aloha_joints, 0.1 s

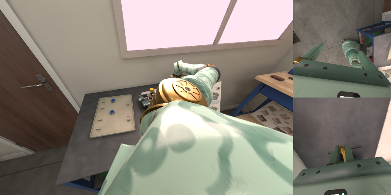R joints 111 122 -119 60 -114 86 -122, 23 -772 79, 1 0 -100, -60 80 0, 17. L joints 135 51 -111 88 159 -127 79, 467 334 424, 1 0 -100, 0 -100 0, 110. Torso joints 399. Base. Head -74 42. Camera 68 -81 592, 20 -71 -67, -96 -27 0
[2.351, 0.898, -1.943, 1.531, 2.774, -2.223, 1.387, 1.00, 1.932, 2.135, -2.082, 1.039, -1.993, 1.498, -2.137, 0.15, 0.399, 0.000, 0.000, 0.000, -1.300, 0.739]

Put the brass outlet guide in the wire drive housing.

[2.350, 0.897, -1.943, 1.530, 2.774, -2.223, 1.387, 1.00, 1.924, 2.142, -2.079, 1.085, -2.001, 1.494, -2.096, 0.00, 0.399, 0.000, 0.000, -0.001, -1.299, 0.739]
